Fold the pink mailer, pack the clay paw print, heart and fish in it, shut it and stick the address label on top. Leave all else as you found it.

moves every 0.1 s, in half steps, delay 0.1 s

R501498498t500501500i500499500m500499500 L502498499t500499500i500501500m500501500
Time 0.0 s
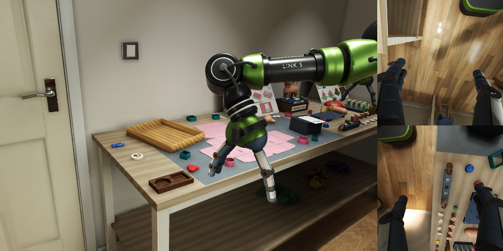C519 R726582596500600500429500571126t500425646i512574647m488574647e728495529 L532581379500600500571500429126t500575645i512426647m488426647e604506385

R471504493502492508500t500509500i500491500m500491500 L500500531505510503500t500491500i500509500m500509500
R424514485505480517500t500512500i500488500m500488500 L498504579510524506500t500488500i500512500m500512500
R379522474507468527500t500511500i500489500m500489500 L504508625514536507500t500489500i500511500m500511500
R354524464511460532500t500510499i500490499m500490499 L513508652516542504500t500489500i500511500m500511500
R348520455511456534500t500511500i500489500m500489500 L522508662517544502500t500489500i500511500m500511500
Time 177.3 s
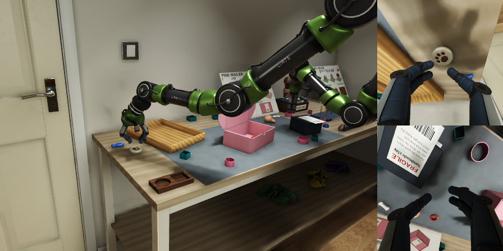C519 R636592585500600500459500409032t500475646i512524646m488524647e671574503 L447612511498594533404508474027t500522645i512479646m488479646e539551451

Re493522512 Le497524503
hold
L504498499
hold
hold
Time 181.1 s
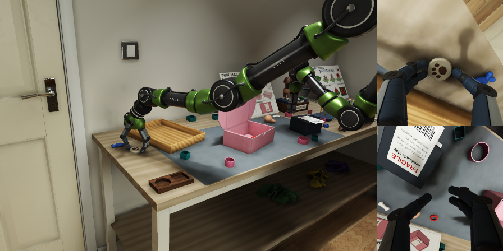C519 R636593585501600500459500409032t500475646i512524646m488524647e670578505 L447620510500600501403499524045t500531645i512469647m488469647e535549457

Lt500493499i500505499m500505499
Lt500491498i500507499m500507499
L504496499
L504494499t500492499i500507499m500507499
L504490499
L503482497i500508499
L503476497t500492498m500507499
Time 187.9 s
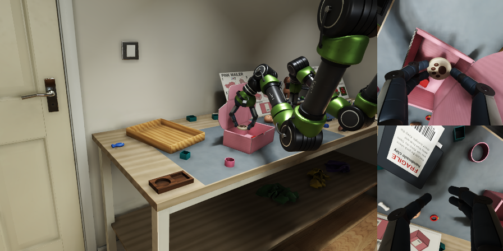C519 R636593585501600500459500409032t500475646i512524646m488524647e670578505 L563599531500600500405500532040t500528645i512471647m488471646e591578447

L499570498
L499582498
L501584498
L501570498
L501550498
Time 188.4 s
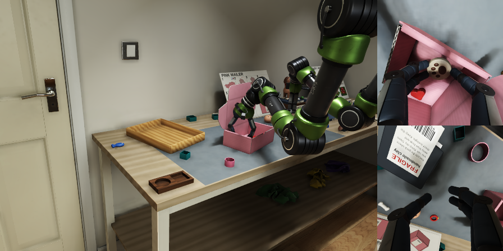C519 R636593585501600500459500409032t500475646i512524646m488524647e670579505 L562613531500600500405500530040t500528645i512471647m488471646e592580443

L499532498
L499520498
L499512498
hold
hold
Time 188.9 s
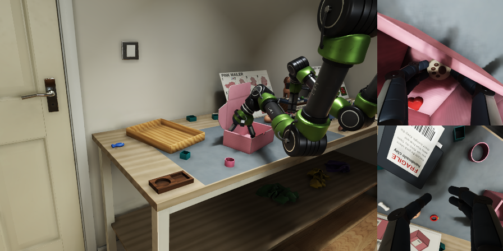C519 R636593585501600500459500409032t500475646i512524646m488524647e670579505 L562619531500600500405500530040t500528645i512471647m488471646e592580442

hold
Lt500496500i500504499m500503500
Lt500499500i500500501m500501500
Lt500501500i500498500m500498500
Lt500502500i500497500m500497500
Lt500504500i500496500m500496500
Li500497500
hold
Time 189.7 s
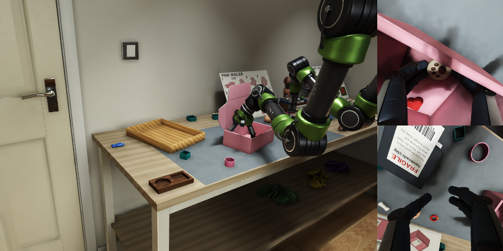C519 R636593585501600500459500409032t500475646i512524646m488524647e670579505 L562620531500600500405500530047t500532645i512467647m488468647e592580441

Lt500502500
Li500500499
hold
L499492498
L501482498
L501458498
L501428498
L499402498
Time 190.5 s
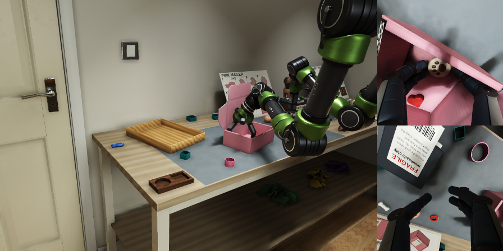C519 R636593585501600500459500409032t500475646i512524646m488524647e670579505 L562616531500600500405500530050t500534645i512466646m488467647e592580442

L499388498
L499404498
L501436498
hold
hold
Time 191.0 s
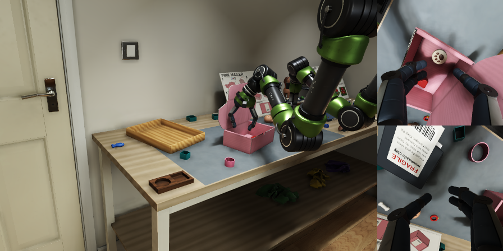C519 R636593585501600500459500409032t500475646i512524646m488524647e670578505 L562599531500600500405500530050t500534645i512466646m488467647e591579447

hold
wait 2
Rt500497501i500503501m500503501
Rt500485504i500514504m500514504
Rt500468504i500530504m500529504
Rt500458500i500542500m500542500
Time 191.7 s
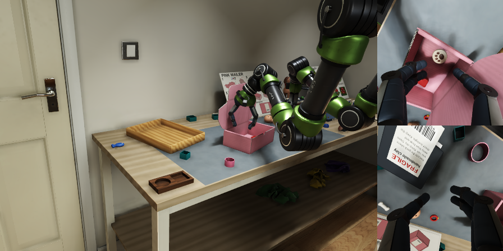C519 R636593585501600500459500409048t500466648i512532649m488532649e670579505 L563598531500600500405500530050t500534645i512466646m488467647e591578448

Ri500533497m500533497
Rt500479495i500523495m500524495
Rt500490497i500511497m500511497
hold
hold
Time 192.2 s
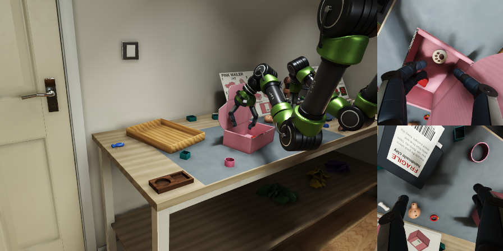C519 R636593585501600500459500409126t500426646i512573647m488573647e670579505 L562598531500600500405500530050t500534645i512466646m488467647e591578448

R487458497504490501500t500509500i500491500m500491500 L504484451505492497500
R476416496508482500500t500512500i500488500m500488500 L508470403511484493500
R467378492513474501500t500511500i500489500m500489500 L509458361514478490500
R465366486515470500500t500510499i500490499m500490499 L507456345517474487500
R466362482515468500500t500510500i500489500m500489500 L501462338519470487500
